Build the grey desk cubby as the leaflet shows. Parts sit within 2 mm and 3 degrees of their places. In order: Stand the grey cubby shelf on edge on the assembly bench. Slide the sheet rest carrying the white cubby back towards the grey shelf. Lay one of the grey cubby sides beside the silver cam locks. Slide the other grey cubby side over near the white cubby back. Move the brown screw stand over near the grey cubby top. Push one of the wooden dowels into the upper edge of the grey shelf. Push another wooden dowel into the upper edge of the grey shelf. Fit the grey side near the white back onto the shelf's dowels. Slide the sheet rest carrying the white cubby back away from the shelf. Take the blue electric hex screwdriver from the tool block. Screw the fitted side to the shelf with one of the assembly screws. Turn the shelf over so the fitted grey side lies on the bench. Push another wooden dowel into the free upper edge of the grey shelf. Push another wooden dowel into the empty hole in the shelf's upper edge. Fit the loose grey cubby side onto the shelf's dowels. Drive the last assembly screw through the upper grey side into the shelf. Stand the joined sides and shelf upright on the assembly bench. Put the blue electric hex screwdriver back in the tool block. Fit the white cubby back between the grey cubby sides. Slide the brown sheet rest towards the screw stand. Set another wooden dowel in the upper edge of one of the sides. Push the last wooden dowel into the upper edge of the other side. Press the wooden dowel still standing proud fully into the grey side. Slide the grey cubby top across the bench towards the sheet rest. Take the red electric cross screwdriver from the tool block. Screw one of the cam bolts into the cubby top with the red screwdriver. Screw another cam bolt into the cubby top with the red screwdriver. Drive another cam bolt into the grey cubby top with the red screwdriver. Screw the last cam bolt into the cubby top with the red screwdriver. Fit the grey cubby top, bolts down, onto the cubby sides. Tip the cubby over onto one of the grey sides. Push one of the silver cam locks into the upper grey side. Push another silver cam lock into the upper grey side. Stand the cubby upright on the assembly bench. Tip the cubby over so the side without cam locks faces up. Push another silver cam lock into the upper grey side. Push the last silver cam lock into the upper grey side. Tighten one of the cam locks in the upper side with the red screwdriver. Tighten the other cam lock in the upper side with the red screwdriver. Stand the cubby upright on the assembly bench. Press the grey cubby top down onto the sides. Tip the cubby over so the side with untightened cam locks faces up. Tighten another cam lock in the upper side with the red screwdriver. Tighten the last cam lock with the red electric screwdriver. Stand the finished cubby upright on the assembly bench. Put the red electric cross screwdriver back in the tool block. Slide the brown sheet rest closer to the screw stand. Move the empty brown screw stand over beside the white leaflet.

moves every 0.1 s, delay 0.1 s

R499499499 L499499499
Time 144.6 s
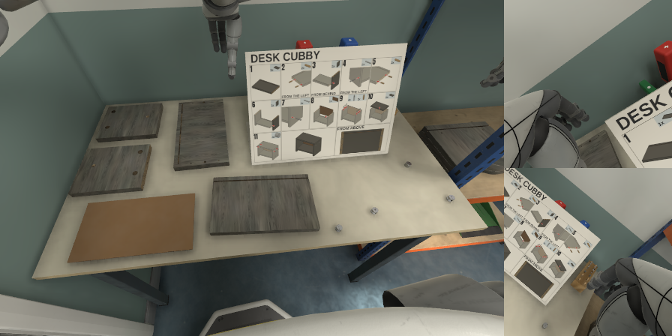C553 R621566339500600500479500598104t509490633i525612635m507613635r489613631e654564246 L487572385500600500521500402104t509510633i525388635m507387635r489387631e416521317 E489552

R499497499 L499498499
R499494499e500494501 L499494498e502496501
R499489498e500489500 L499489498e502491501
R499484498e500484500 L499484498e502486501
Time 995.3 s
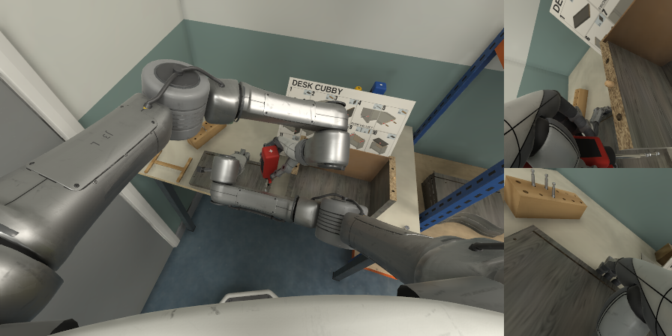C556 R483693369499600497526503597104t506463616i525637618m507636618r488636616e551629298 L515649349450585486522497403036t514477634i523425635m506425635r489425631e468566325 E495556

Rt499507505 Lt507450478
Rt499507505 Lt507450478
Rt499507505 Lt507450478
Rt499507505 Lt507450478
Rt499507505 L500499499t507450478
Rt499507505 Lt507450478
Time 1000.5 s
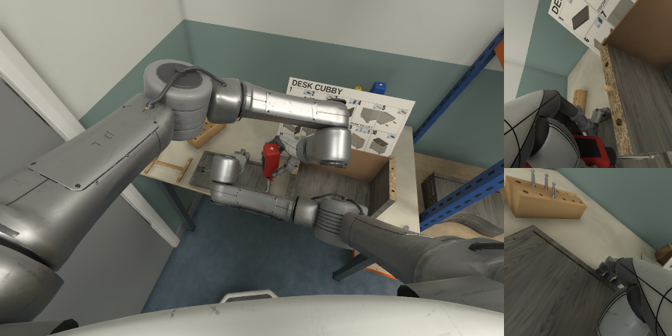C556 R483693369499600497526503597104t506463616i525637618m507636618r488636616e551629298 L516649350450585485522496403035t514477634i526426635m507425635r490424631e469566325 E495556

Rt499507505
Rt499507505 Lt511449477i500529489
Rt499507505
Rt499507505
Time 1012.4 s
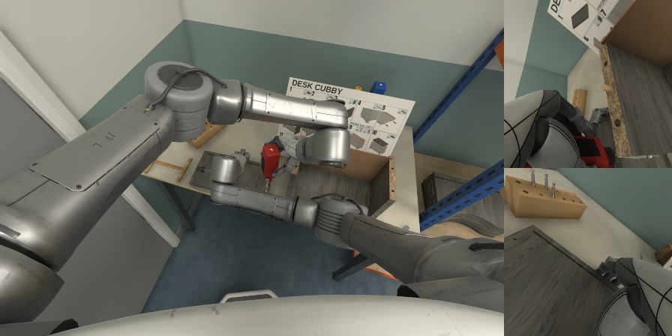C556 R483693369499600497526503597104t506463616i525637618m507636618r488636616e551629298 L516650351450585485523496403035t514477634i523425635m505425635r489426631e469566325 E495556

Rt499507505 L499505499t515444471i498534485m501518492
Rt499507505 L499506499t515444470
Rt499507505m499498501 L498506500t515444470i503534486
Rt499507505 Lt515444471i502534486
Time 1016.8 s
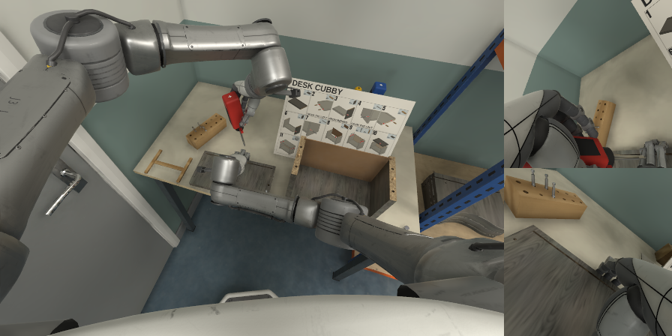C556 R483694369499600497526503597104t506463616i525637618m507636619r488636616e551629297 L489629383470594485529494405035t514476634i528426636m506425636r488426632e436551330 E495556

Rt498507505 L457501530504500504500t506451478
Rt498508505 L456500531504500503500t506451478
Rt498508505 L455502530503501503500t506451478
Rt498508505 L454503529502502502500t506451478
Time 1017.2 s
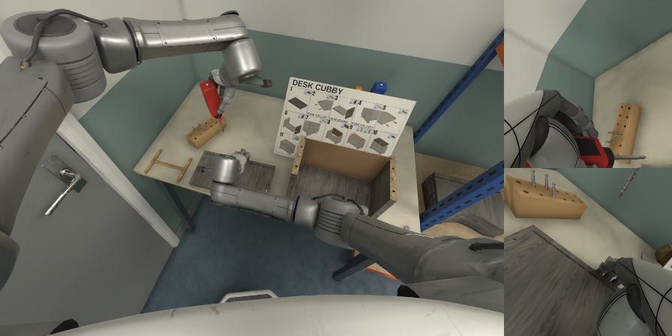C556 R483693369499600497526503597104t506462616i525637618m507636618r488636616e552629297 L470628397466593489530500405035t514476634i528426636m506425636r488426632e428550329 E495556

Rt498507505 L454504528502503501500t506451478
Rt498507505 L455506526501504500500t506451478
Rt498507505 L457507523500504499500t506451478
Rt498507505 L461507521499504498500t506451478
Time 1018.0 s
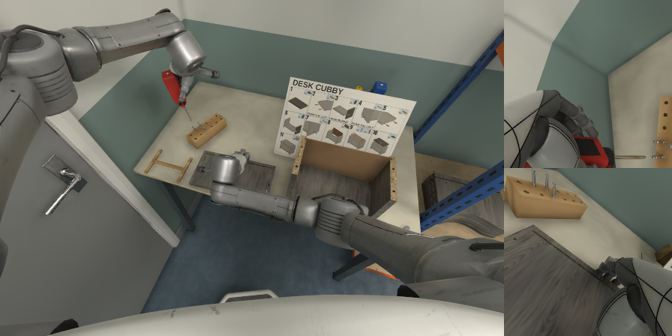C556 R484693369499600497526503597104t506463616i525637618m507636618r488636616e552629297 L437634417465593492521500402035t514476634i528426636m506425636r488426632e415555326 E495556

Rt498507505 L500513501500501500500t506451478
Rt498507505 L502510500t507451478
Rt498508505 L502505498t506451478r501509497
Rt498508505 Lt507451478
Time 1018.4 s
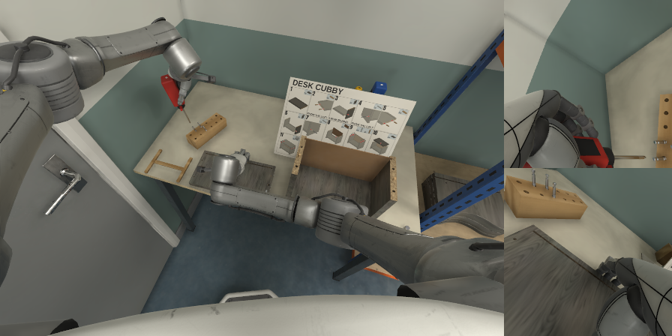C556 R483693369499600497526503597104t506462616i525637618m507636618r488636616e552629297 L435640418466594493519499402035t514476634i528426636m506425636r488426632e417559326 E495556

Rt498508505m499499501 Lt507451478
Rt498507505 Lt507451478r500508498
Rt498507505 Lt507451478
Rt498507505 Lt507451478
Rt498507505 L503498499t507451478
Rt498508505 Lt507451478i494529488
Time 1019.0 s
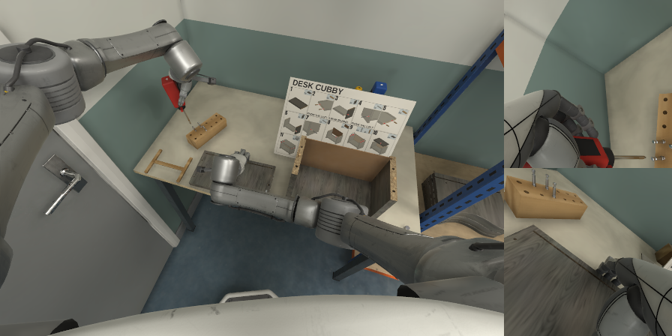C556 R483693369499600497526503597104t506463616i525637618m506636618r488636616e552629297 L435641418466594493519500402035t514476634i528426636m506425636r489426632e417559326 E495556

Rt498508505 Lt507451478
Rt498508505 L501497498t507451478
Rt498507505 Lt507451478
Rt498507505 Lt507451478
Rt498507505 L506492500500502501500t507451478
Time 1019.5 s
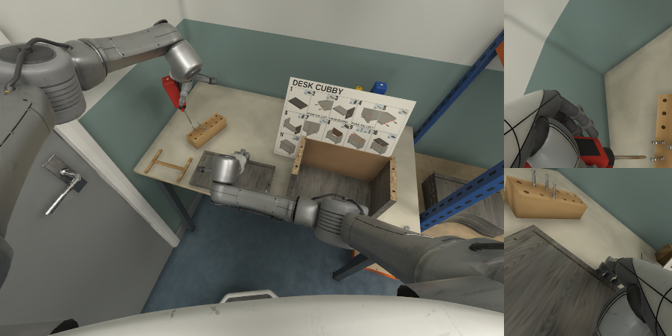C556 R483693369499600497526503597104t506463616i525637618m506636618r488636616e552629297 L436641418466594493519500402035t514476634i528426635m506425636r489426632e417559326 E495556

Rt498507505 L512485501500506502500t507451478
Rt498508505m500498500 L521485502500511504500t507451478
Rt498508505 L526492503500515505500t507451478r501509497
Rt498508505 L530497504500517505500t507451478
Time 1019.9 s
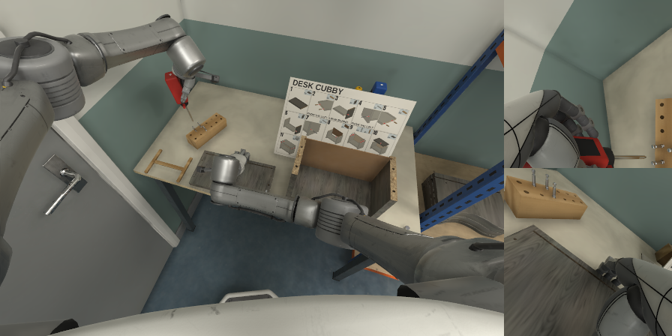C556 R484693369499600497526503597104t506463616i525637618m506636618r488636616e552629297 L440637419463593496511500401035t514476634i528426635m506425636r489426632e418557327 E495556

Rt498507505 L530498504499518505500t507451478i493530488
Rt498507505 L530498504499518505500t507451478r500508498
Rt498507505 L529498504500517505500t507451478
Rt498508505 L524502503501514504500t507450478i497530489r501506498
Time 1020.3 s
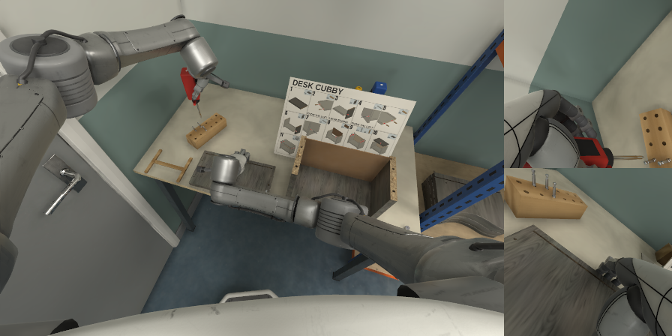C556 R483693369499600497526503597104t506462616i525637618m506636618r488636616e552629297 L452636422456590505486499401035t514476634i524425636m506425635r489427631e423557328 E495556

Rt498508505 L519507502500511503500t507450478r501506498
Rt498508505 L510513500500506502500t507451478
Rt498507505 L505518499t507451478
Rt498507505 L500519498t506451478
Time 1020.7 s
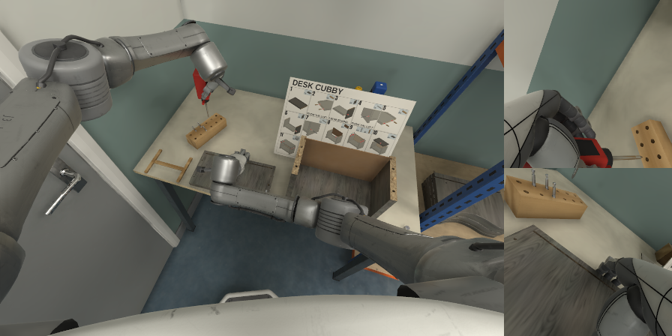C556 R483693369499600497526503597104t506463616i525637618m506636618r488636616e552629297 L459640424453588512471498404035t514476634i524425636m506425635r489428631e428560329 E495556

Rt498507505 L501517498t506451478
Rt498508505 L500510498t506451478
Rt498508505 Lt506451478
Rt498508505 Lt506451478
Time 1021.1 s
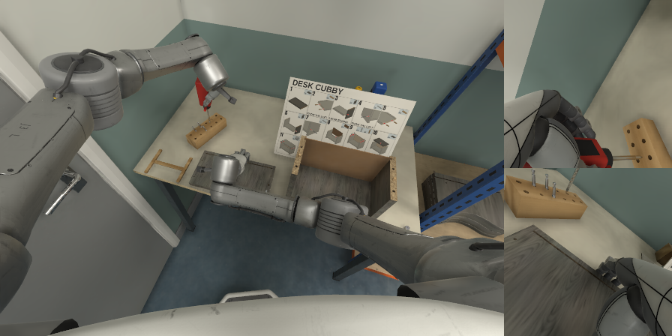C556 R483693369499600497526503597104t506462616i525637618m506636618r488636616e552629297 L459647424453588512471498404035t514476634i524425636m506425635r489428631e431564328 E495556

Rt498507505 Lt506451478
Rt498507505 Lt506451478
Rt498507505 Lt506451478i498530489
Rt498507505 L500498498t506451478
Rt498508505 Lt505451478
Rt498508505 Lt505451478r500506499
Rt498508505 L500498498t505451478
Rt498507505 Lt505451478
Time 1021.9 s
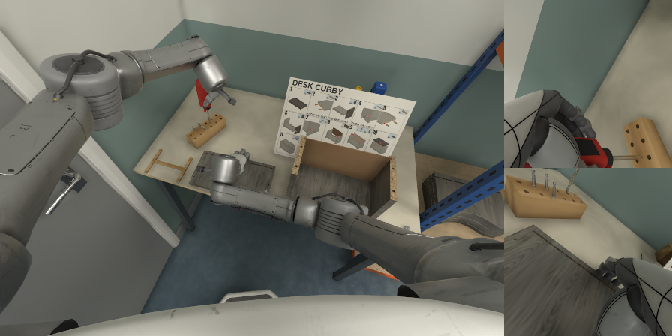C556 R483693369499600497526503597104t506463616i525637618m506636618r488636616e552629297 L459647424453588512471498404035t514476634i524425636m506425635r489427631e431565328 E495556

Rt498507505 Lt505451478
Rt498507505 L501498498t505451478r500507498
Rt498508505 L502499498498500500500t505451478
Rt498508505 L502500498497500499500t505451478
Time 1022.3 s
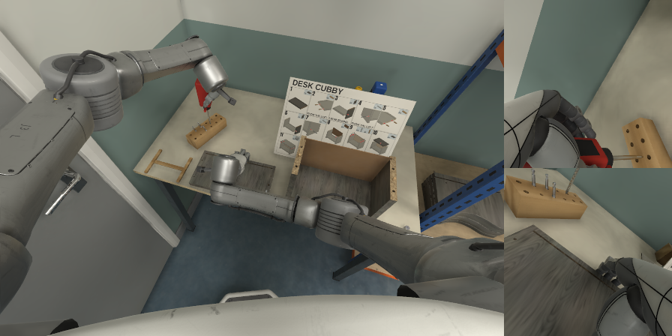C556 R483693369499600497526503597104t506462616i525637618m506636618r488636616e552629297 L459648424453588512471498404035t514476634i524425636m506425635r489427632e431565328 E495556

Rt498508505 L502501498t505451478
Rt498507505 L500501498499500500500t505451478
Rt498507505 L501501497t504451478
Rt498507505 L501501498t504451478
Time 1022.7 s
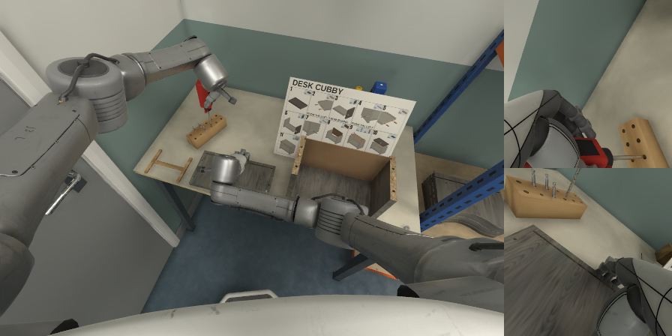C556 R483693369499600497526503597104t506463616i525637618m506636618r488636616e552629297 L460649424454588509471495405035t514476634i524425636m506425635r489428631e432566328 E495556

Rt498508505 L501501498t504451478
Rt498508505 L500501498t504451478i498529489
Rt498508505 L500501498t504451478
Rt498507505 Lt504451478
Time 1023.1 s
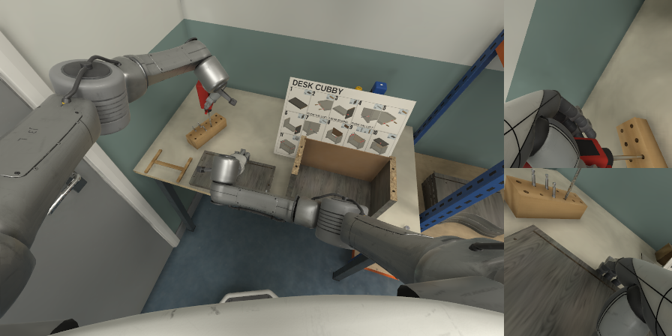C556 R483693369499600497526503597104t506463616i525637618m506636618r488636616e552629297 L460650424454588509471495405035t514476634i525425636m506425635r489427632e433567328 E495556

Rt498507505 L501499498t504451478
Rt498507505 Lt504451478
Rt498507505 Lt504451478
Rt498508505 Lt504451478
Rt498508505 L500498497t504451478
Rt498508505 L500499497501500500500t504451478
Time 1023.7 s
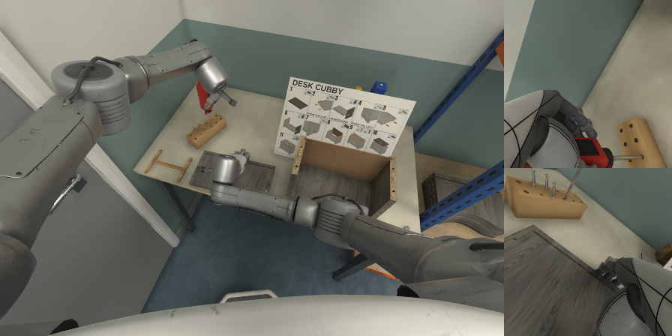C556 R483693369499600497526503597104t506462616i525637618m506636618r488636616e552629297 L460651424454588509471495405035t514476634i526425636m506425635r489427632e434567328 E495556

Rt498507505 L500500497t504451478
Rt498507505 L500502497501500500500t504451478
Rt498507505 L500504498t504451478
Rt498507505 L501506498t504451478
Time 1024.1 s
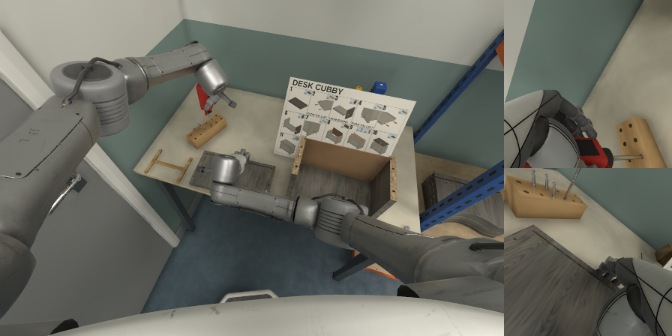C556 R483693369499600497526503597104t506463616i525637618m506636618r488636616e552629297 L460652424454588511471496405035t514476634i526425636m506425635r489427632e433567328 E495556

Rt498507505 L501510498t504451478
Rt498507504 L500514497t504451478i496528490m500516493
Rt497507504m501499501 L498514498t503451478
Rt498508505 L500506499t503451478
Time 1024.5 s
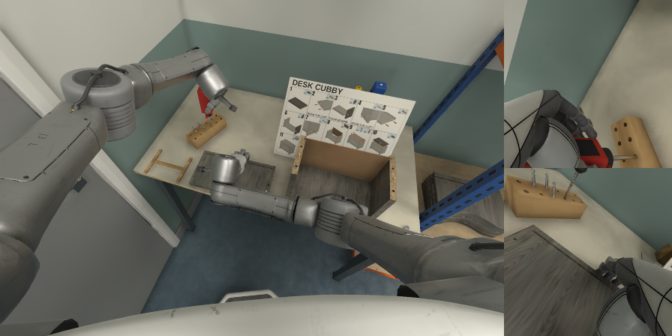C556 R483693369499600497526503597104t506462616i525637618m506636618r488635616e552629297 L459656424454588510471496404035t514476634i526425636m506425635r489427631e435570327 E495556

Rt498508505 L501504497t503451478
Rt498508505 L501503497t503451478
Rt498507505m500498501 L501503498t503451478
Rt498507505 Lt503451478
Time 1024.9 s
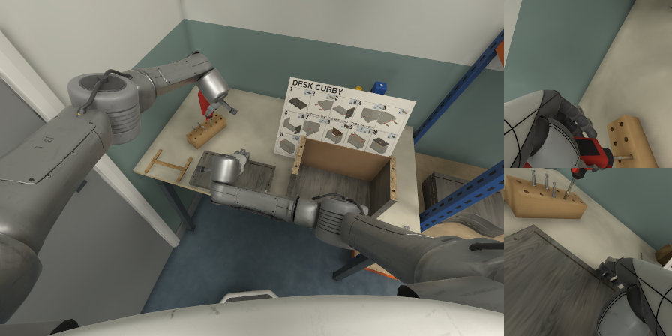C556 R483693369499600497526503597104t506463616i525637618m507636618r488636616e552629297 L460659424454588511471496405035t514476634i526425636m506425635r489427631e437572327 E495556

Rt498507505 Lt503451478
Rt498508505 Lt503451478
Rt498508505 Lt503451478
Rt498508505 L500497497t503451478
Rt498507505 L500498497t502455482i496525491m500515494r500506498
Rt498507505m499499500 Lt500478495i498512497m500507498r500503499
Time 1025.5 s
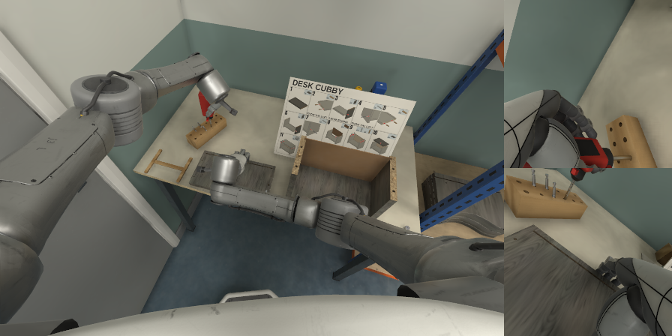C556 R483693369499600497526503597104t506463616i525637618m507636619r488636616e552629297 L460659424454588511471496405035t514476634i526425636m506425635r489427631e437573327 E495556

Rt498508505 Lt500501500i501500500m500500501r500499500
Rt498508505 Li501499500m500499500
Rt498508505 Li500499500r500499500
Rt498507505m500498501 Lt500499499i499499500m500499499r500499500
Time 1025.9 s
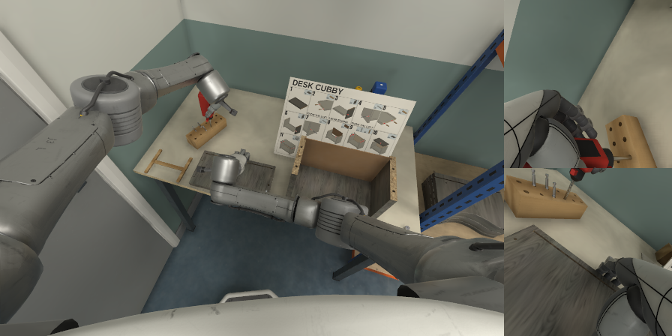C556 R483693369499600497526503597104t506463616i525637618m506636618r488636616e552629297 L460660424454588511471496405039t514479634i527424636m506424636r489426632e437573327 E495556

Rt498507505 Lt500500499i499498500m500498500r500498500
Rt498507505 Lt499504500i500495500m500494500r500494500
Rt498508505 Lt499506500i499492499m500492499r500492500
Rt498508505 Lt499503501i499495500m500495500
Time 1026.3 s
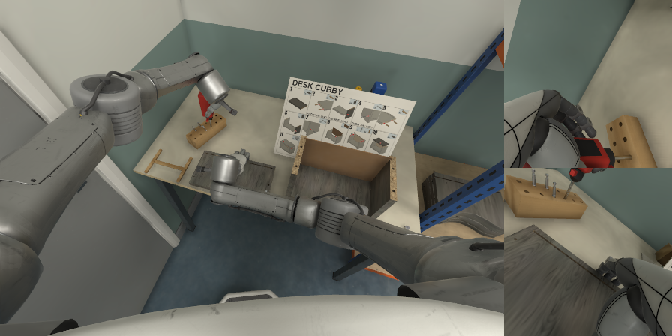C556 R483693369499600497526503597104t506462616i525637618m506636618r488636616e552629297 L460659424454588511470496405043t514480633i526421636m506421636r489423632e437573327 E495556

Rt498508505 Lt500499501i499499500m500499500
Rt498508505 Lm500502500
Rt498507505
Rt498507505 Lt500499500i500501500
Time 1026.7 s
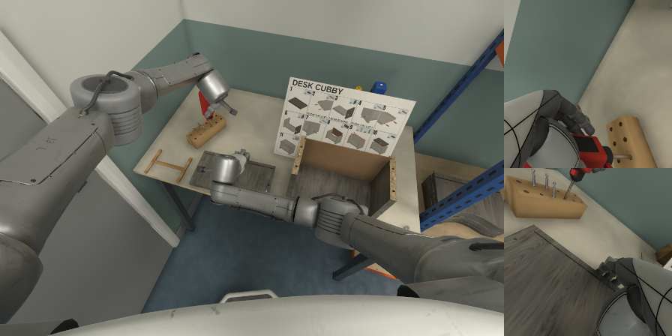C556 R483693369499600497526503597104t506463616i525637618m506636618r488636616e552629298 L460659424454588511471496405049t513482634i525417636m506416635r489417632e437573327 E495556

Rt498507505
Rt498508505
Rt498508505
Rt498508505
Rt498508505
Rt498507505
Rt498507505 L499499500500499500500
Rt498507505 L498499501501496501500
Rt498508505 L497500502501494501500
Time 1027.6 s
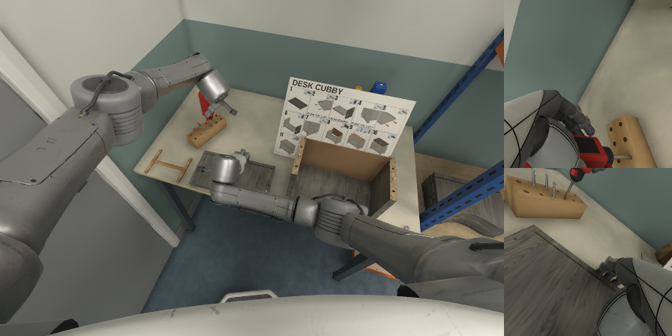C556 R483693369499600497526503597104t506462616i525637618m506636618r488636616e552629298 L459659424454588510471496404047t513481634i525418636m506418635r489417632e438573327 E495556

Rt498508505 L497500502501494502500
Rt498508505 L497500502500494502500
Rt498508505 L497500501501494502500
Rt498508505 L497500499501496501500
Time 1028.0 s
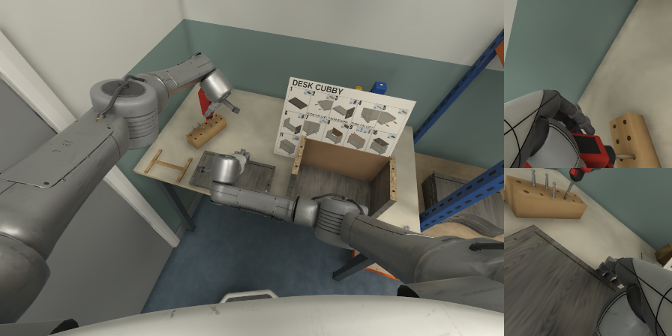C556 R483693369499600497526503597104t506463616i525637618m506636618r488636616e552629298 L458660426451587507479496402047t513481634i525418636m506418635r489417632e446575326 E495556

Rt498507505
Rt498507505
Rt498507505
Rt498508505 Lt500499500i500501500r500501500
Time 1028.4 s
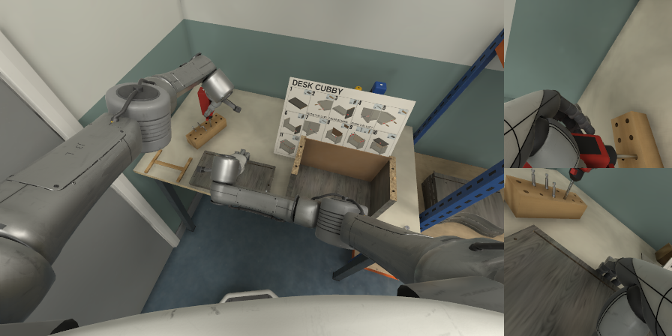C556 R483693369499600497526503597104t506462616i525637618m506636618r488636616e552629298 L457660427450587506483497402047t513481634i525418636m506418635r489417632e450576326 E495556

Rt498508505 Lt501495500i500505500m500504500r500505500
Rt498508505 Li500506500
Rt498508505 Lt501495500i500506500m500505500r500506500
Rt498507505 Lt500500499i500506500m501505501r500506500
Rt498507505 Li500501499m501505500r500506500
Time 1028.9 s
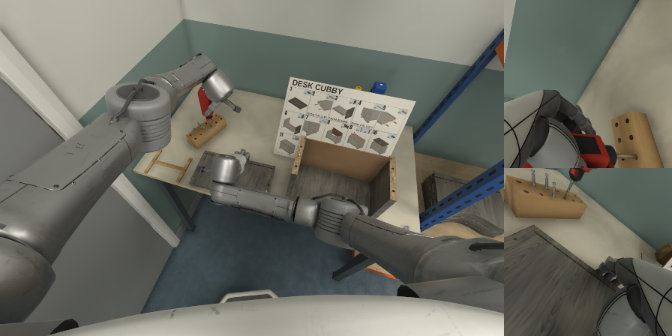C556 R483693369499600497526503597104t506463616i525637618m506636618r488636616e552629298 L457660427450587506483497402040t514479635i525423636m506422635r489422632e450576326 E495556

Rt498507505 Lt500495499i500503499m500500499r500501499
Rt498508505 Lt503472493i499514496m500504497r500504499
Rt498508505 Lt506453483i497525492m499510496r500506498
Rt498508505 Lt508445474i497531488m499515495r500508498
Rt498508505 Lt507446475
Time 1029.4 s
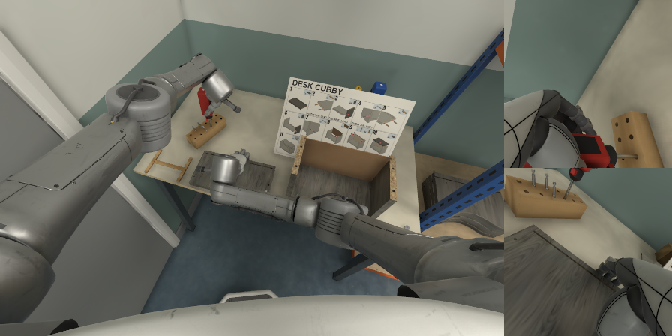C556 R483693369499600497526503597104t506463616i525637618m506636618r488636616e552629298 L457660427450586506483497402037t514477634i525425635m507424634r489425631e450576326 E495556

Rt498507505 Lt507447474r500508498
Rt498507505 L500498497t507447474
Rt498507505 Lt507446474m500514495
Rt498508505 Lt507446474
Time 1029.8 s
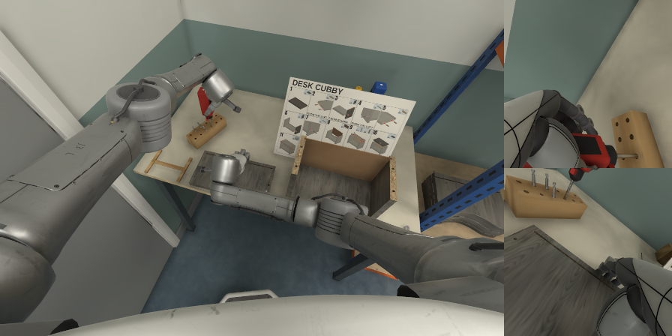C556 R483693369499600497526503597104t506463616i525637618m506636618r488636616e552629298 L457660427450586506483497402035t514477634i528426635m506425634r489425631e451576326 E495556

Rt498508505 Lt507446474
Rt498508505 Lt508446474
Rt498508505 Lt508446474
Rt498508505 Lt508446474
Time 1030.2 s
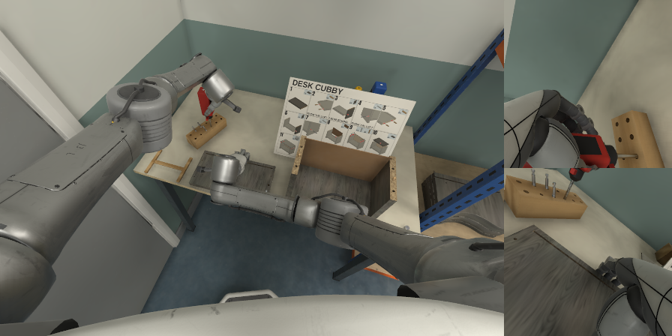C556 R483693369499600497526503597104t506463616i525637618m506636618r488636616e552629298 L457660427450586506483497402035t514477634i528426635m507425634r489425631e451576326 E495556

Rt498507505 Lt508446474
Rt498507505 Lt508446474i494531488
Rt498507505 Lt508447474i494530488
Rt498508505 L502495496503500500500t508448475
Rt498508505 L503494491506500500500t508448476i494529489
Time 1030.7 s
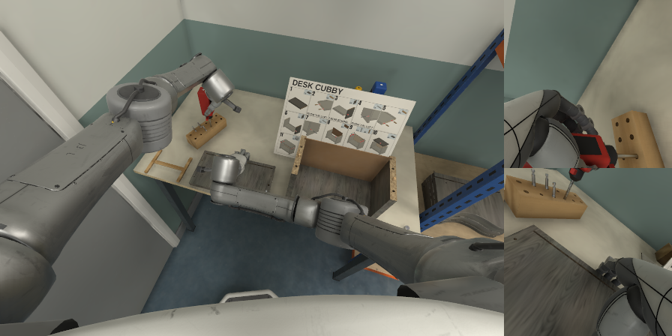C556 R483693369499600497526503597104t506462616i525637618m506636618r488636616e552629298 L457660427450586506483497402035t514477634i528426635m507425634r489425631e451576326 E495556

Rt498508505 L501492489505500500500t508449476
Rt498508505 L499491492t508449477m499513496
Rt498508505 L500487496t507449477
Rt498508505 L501484497t507450477
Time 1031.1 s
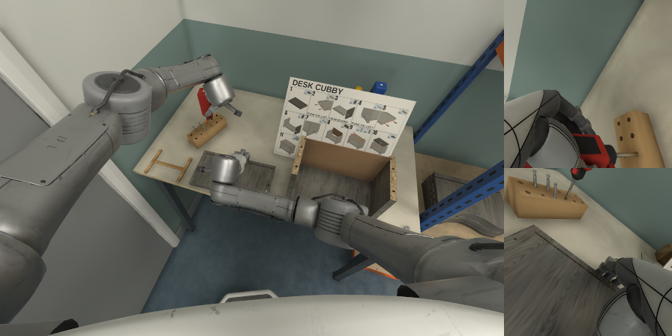C556 R484693369499600497526503597104t506463616i525637618m506636618r488636616e552629297 L458658424450586511483502402036t514476634i524425635m506425635r488425631e442572327 E495556

Rt498507505 L500482498t507450477
Rt498507505 L500481498t507450477
Rt498507505 L500475498t507450477
Rt498508505 L499467498t507450477
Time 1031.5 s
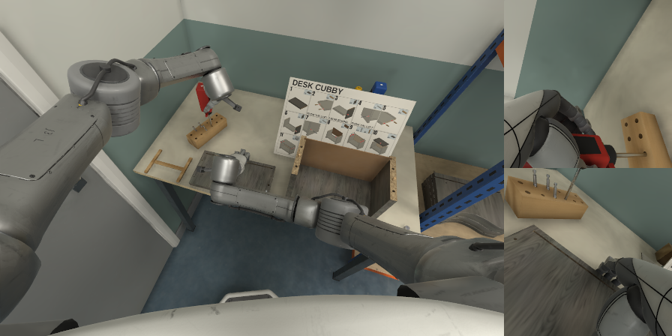C556 R483693369499600497526503597104t506462616i525637618m506636618r488636616e552629297 L458653424450586511483502402036t514476634i524425635m506425635r488425631e438567328 E495556

Rt498508505 L494464497500499499500t507450477
Rt498508505 L487465495500498498500t507450477
Rt498508505 L476475492500496495500t507450477
Rt498508505 L466488490500495493500t506450477
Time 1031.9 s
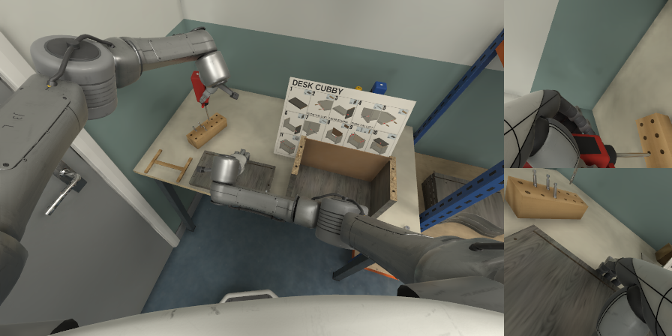C556 R483693369499600497526503597104t506463616i525637618m506636618r488636616e552629297 L455640423451586511484503401036t514476634i524425635m506425635r488425631e430557329 E495556

Rt498507505 L459497488499494492500t506450477e459501491
Rt498507505 L459499488499494492500t506450477
Rt498507505 L464499489500495493500t506450477
Rt498508505 L473500491500496494500t506450477
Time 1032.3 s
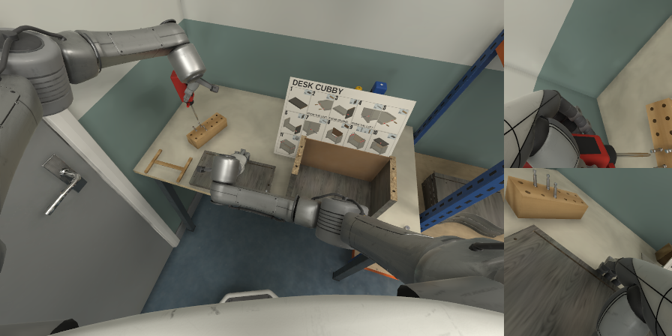C556 R484693369499600497526503597104t506462616i525637618m506636618r488636616e552629297 L441637419460591507492504400036t514476634i524425635m506425635r488425631e413554326 E495556

Rt498508505 L485505494500497496500t506450477
Rt498508505 L496510497t506450477
Rt498507505 L502508499t506450477
Rt498507505 Lt506450477
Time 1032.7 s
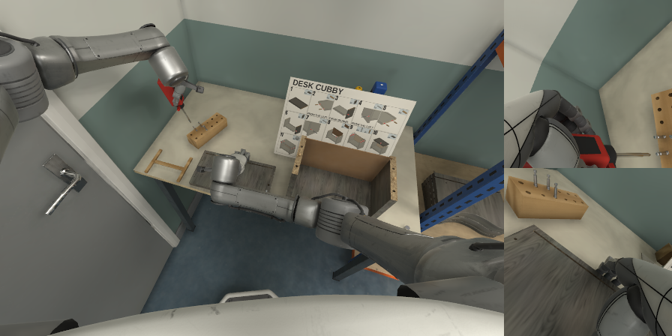C556 R484693369499600497526503597104t506463616i525637618m506636618r488636616e552629298 L433640417465594506496505400036t514476634i524425635m506425635r488425631e406555323 E495556

Rt498508505 Lt506450477
Rt498508505 L501498498t506450477
Rt498508505 Lt505450477
Rt498507505 L502499499499500501500t505450477
Rt498507505 L504500501498500501500t505450477
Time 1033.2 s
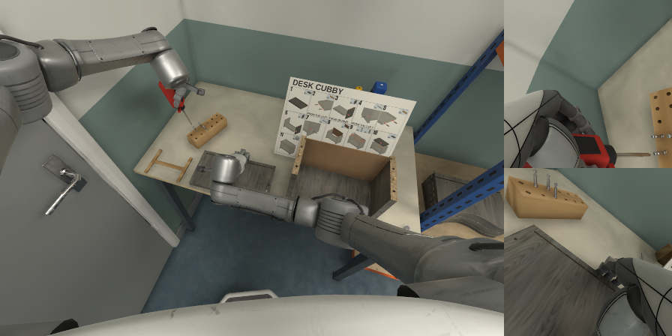C556 R484693369499600497526503597104t506463616i525637618m506636618r488636616e552629297 L434641417465593505496504400036t514476634i524425635m506425635r488425631e406556323 E495556

Rt498507505 L504500501t505450477
Rt498508505m501499500 L503500500t505450477
Rt498508505 L501500499t505450477
Rt498508505 L501500499t505450477
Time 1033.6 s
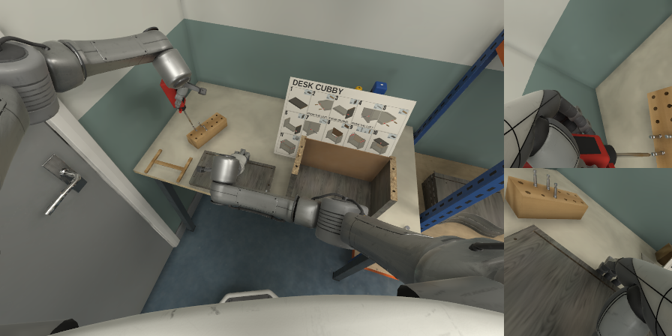C556 R483693369499600497526503597104t506462616i525637618m507636618r488636616e552629297 L434642418464593504496503400036t514476634i524425635m506425635r488425631e408557324 E495556

Rt498508505 L501500499t505450477i498529489
Rt498507505m500498501 L502500498t505450477
Rt498507505 L502500498t505450477r501508497
Rt498507505 Lt505450477
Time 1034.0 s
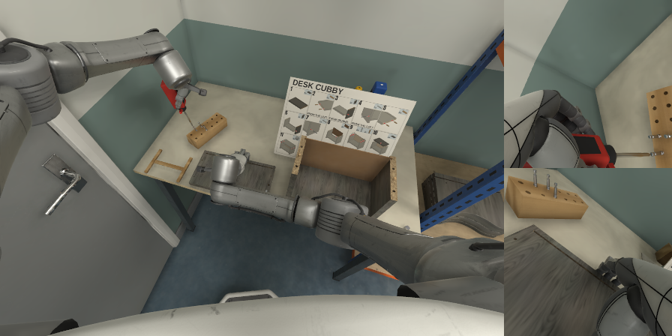C556 R484693369499600497526503597104t506463616i525637618m507636618r488636616e552629297 L434643418464593504496503400036t514476634i523425635m506425635r488425631e409558324 E495556

Rt498508505 L502499499t504450477
Rt498508505 L502499499t504450477
Rt498508505 Lt504450477
Rt498508505 L501499498t504450477
